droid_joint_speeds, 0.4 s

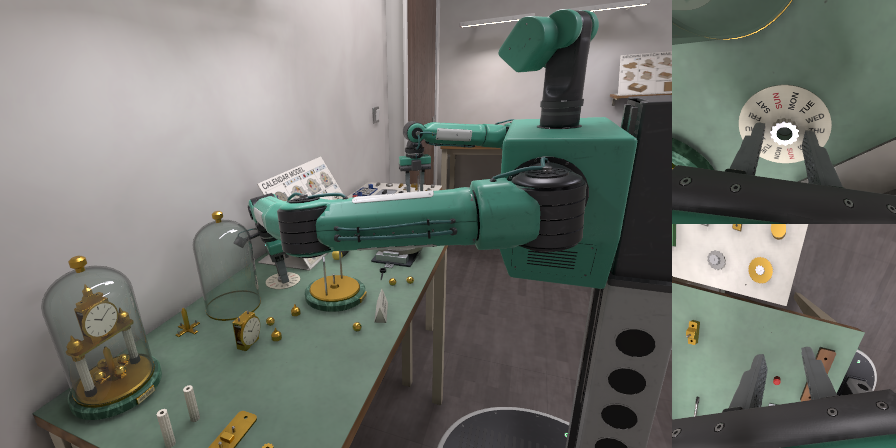R joints 72 81 -65 112 -91 98 -85, 479 -481 986, 0 -1 -100, -91 -42 1, 38. L joints 86 18 -98 62 -82 81 -92, 715 93 868, -9 -8 -99, 70 -71 0, 41. Torso joints 605. Base. Camera 108 936 1383, 42 -84 -34, -90 -43 -7

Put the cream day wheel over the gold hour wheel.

[-0.01, -0.15, 0.04, 0.09, -0.05, 0.09, 1.50, 0.65, 0.00, 0.00, 0.00, 0.00, 0.00, 0.00, 0.00, 0.99, 0.000, 0.000, 0.000, 0.000]
